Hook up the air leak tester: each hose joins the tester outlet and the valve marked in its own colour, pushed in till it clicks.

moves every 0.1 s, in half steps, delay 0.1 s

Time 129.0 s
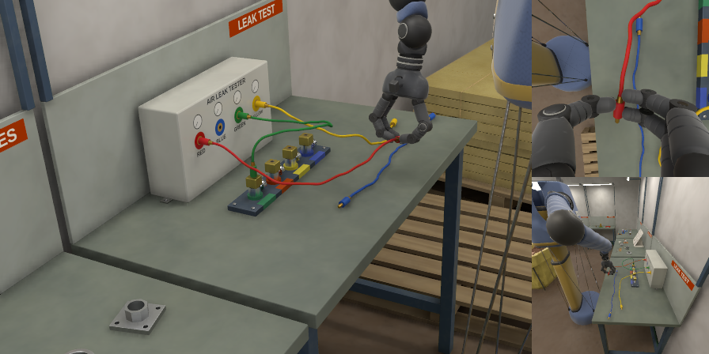C526 R565684667480596481421495562007t500482658i515511660m485513660e639554761

R462398502470524536500
R449406500470528540500
R433428499473528541500
R411452501475526543500
R393476502475528545500
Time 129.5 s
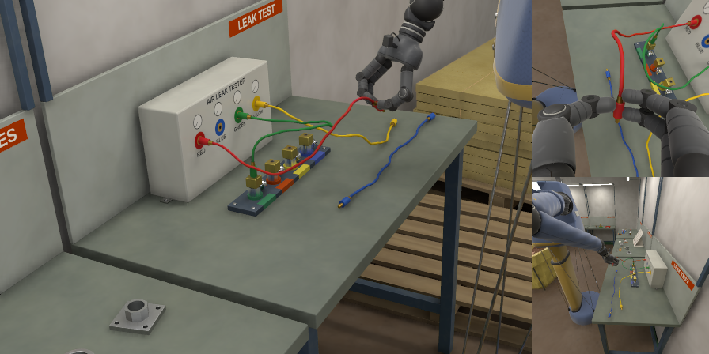C526 R550661667445577467439491579007t500482658i515511660m485513660e669542758

R384492499477528546500
R386498499481526546500e416562508
R390498496486526547500e397580503
R392496496490526546500e387598493
R397500493492526546500e386612483
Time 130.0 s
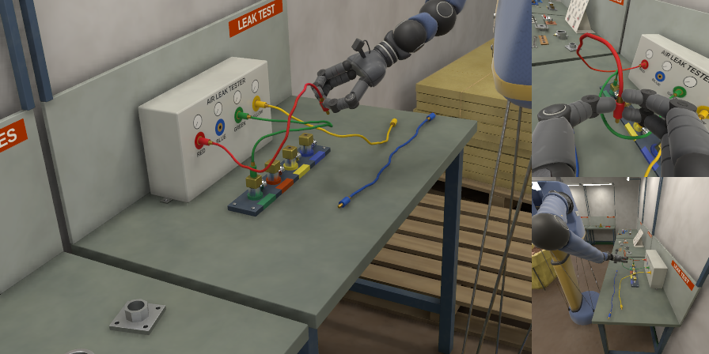C526 R519658668414543473464486592007t500482658i515511660m485513660e652556760

R399508493493524544500
R408522495497522539500
R431546500499516529500
R458568501499510516500e441584461
R476576502e456562469
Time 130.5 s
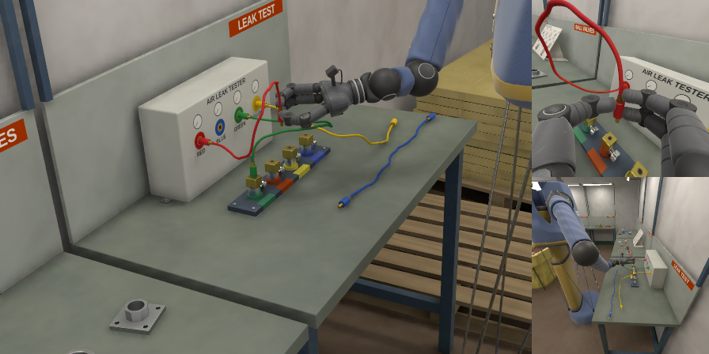C526 R495665669402513487485482597007t500482658i515511660m485513660e626584752

R488572502e471550474
R494560499e482540479
R493542497e485528482
R489526494
R486514492
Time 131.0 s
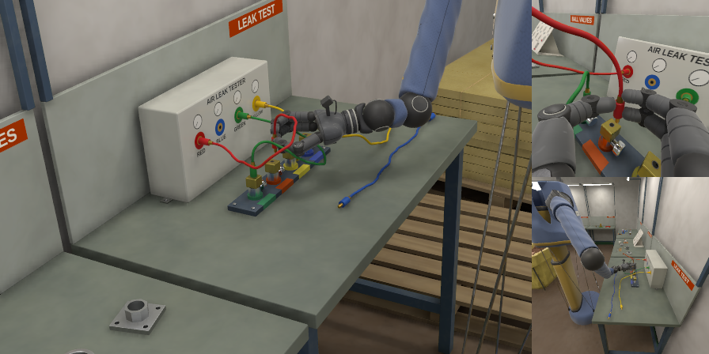C526 R491681669401510488486482597007t500482658i515511660m485513660e618597746

R485504494
R489498496
R496496499
hold
hold
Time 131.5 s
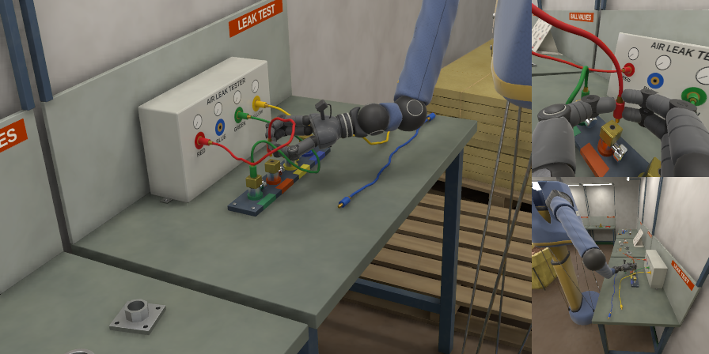C526 R488682669401511488486482597007t500482658i515511660m485513660e615598744

hold
hold
R503500495494500501500
R505504495486500500500
R506506497484500499500
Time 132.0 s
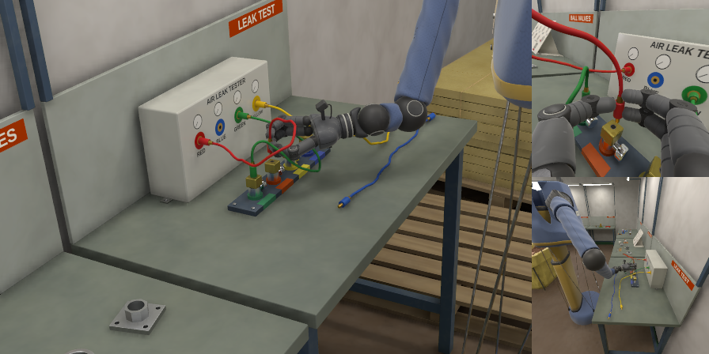C526 R489682669401510488486484598007t500482658i515511660m485513660e616599744

R506506497486500498500
R502510498
R497512496e491508495
R497510496e489506496
R502508498
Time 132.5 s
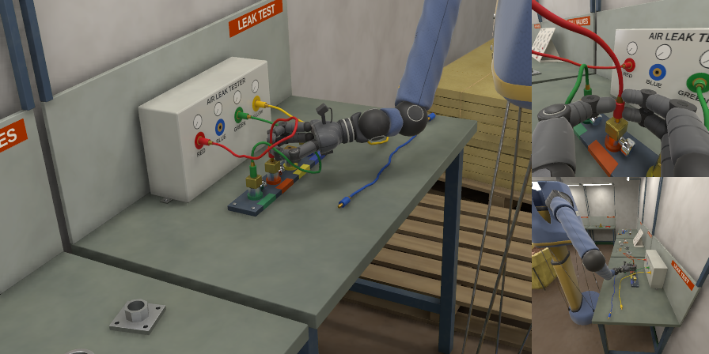C526 R489686668401510487486494599007t500482658i515511660m485513660e616601743

R504506497
hold
hold
hold
R502510498
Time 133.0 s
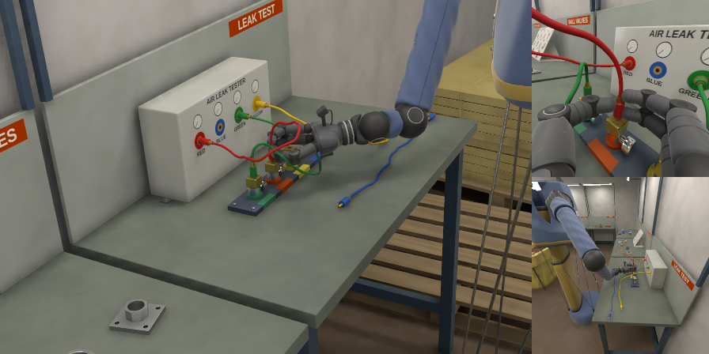C526 R489687669401510487486494599007t500482658i515511660m485513660e615601743

R502520498
R501524496
R502524498
R502522498500500498500
R502520498
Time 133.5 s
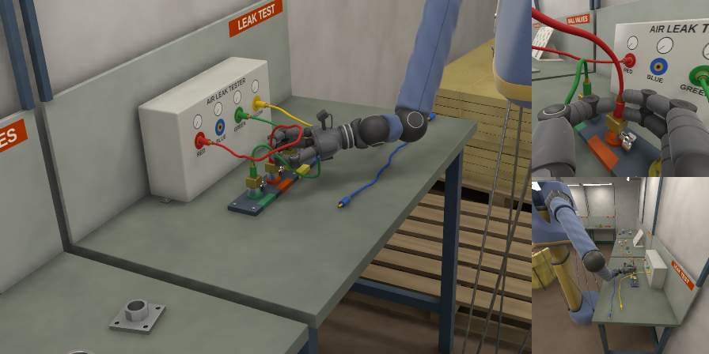C526 R489689669401509487486494599007t500483658i515511660m485513660e615603741

R502506498
R502492498e501494504
R502490498e498494502
hold
hold
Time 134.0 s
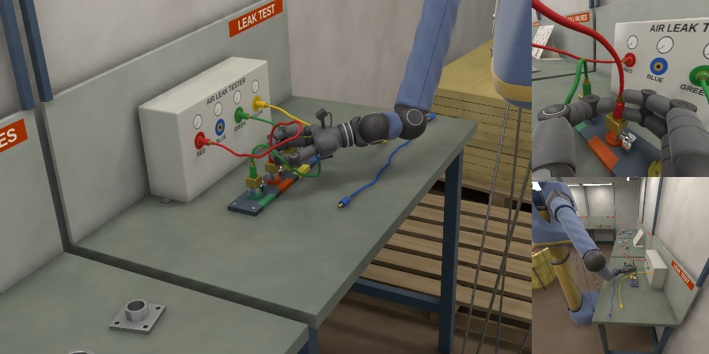C526 R489689669401511487486494599007t500482658i515511660m485513660e615602742

hold
R501496496i500489495
R499498496t500509495i500494496m500494496
Rt500500499i500503499m500502498
Rt500494500i500510500m500509500
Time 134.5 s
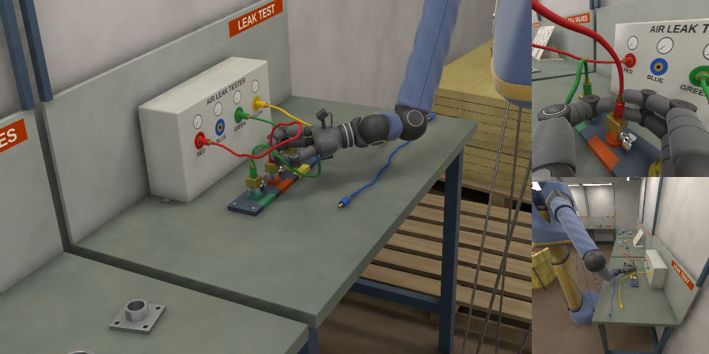C526 R489689669401510487486494599008t500482658i515512660m485514660e615602742

Rt500493500i500511500m500509500
R504496499t500493501i500510501m500508501
R512494500t500497501i500505501m500503501
R525492502i500501500m500501500
R543486503500496500500
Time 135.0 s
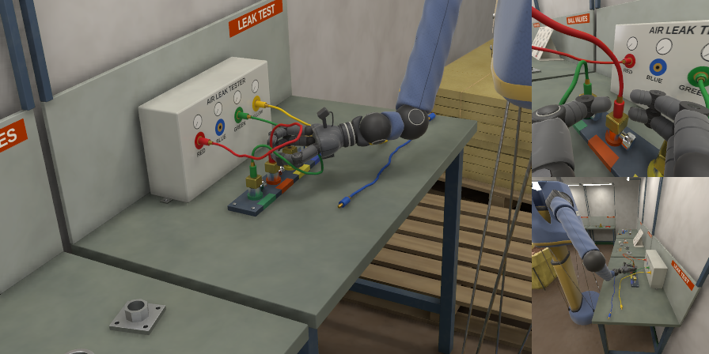C526 R490688669401510487486494599026t500475659i515523660m485523660e615602742

R562480506500492502500e539468524
R579474513500482502500e550446534
R586466516500474500500e562424542
R582448518501470494500e573396550
R572430520504468489500e582374551
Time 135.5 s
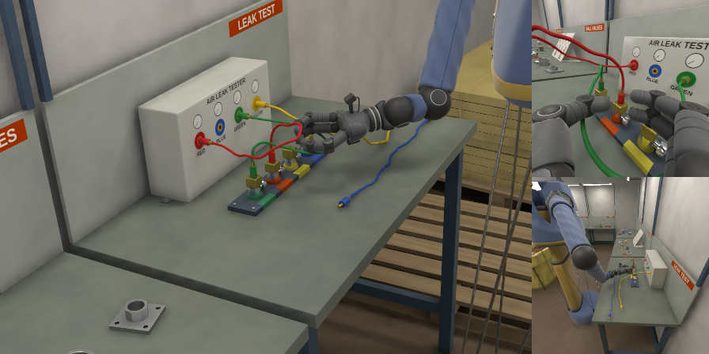C526 R509682672404511473472494596025t500475659i515523660m485523660e628590750

R556416521506472485500e591366543
R542408519507478481500e599368532
R538410522510480476500e611372520
R540418530514480473500
R546430543514480473500
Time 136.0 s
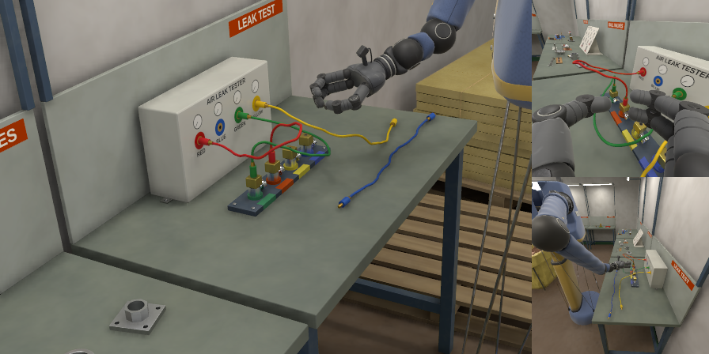C526 R523660678415530456452494588025t500475659i515523660m485523660e652557759

R551450564516478473500
R559470585517478471500
R561486595519478470500
R562492601522478472500
R560492601522480474500
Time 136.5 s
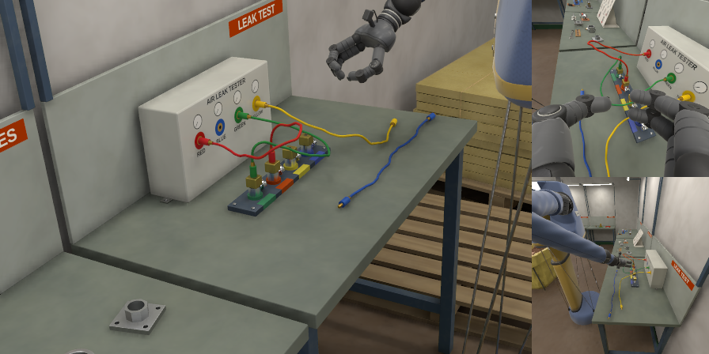C526 R539652698435556449436495577025t500475659i515523660m485523660e681538755

R561492599524480474500
R563494599524478474500e517494493
R562494601526478473500e506498497
R559494599526480475500e496500499
R561498595529480477500
